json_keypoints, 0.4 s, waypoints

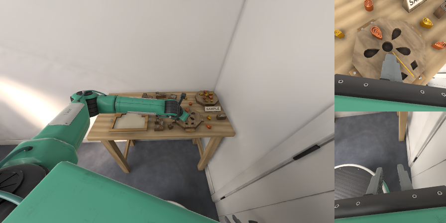R 256 -263 627, 59 26 -76, 43 -90 2, 30. L 652 72 860, 58 -31 -76, -48 -87 -1, 0. Base. Head 18 45. Camera 130 25 1417, 67 22 -71, 31 -95 0
{"right": {"points": [185.6, -295.1, 718.6, 245.8, -241.0, 626.6, 267.1, -285.8, 627.6]}, "left": {"points": [583.3, 109.5, 950.7, 647.6, 63.4, 859.9, 657.3, 80.9, 860.1]}, "base": [0.0, 0.0, 0.000], "head": [0.312, 0.790]}

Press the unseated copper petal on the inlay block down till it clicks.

{"right": {"points": [185.2, -295.0, 718.8, 245.4, -240.9, 626.8, 266.7, -285.7, 627.8]}, "left": {"points": [582.5, 109.4, 934.5, 646.9, 63.2, 843.9, 656.6, 80.7, 844.0]}, "base": [0.1, 0.0, 0.000], "head": [0.310, 0.788]}
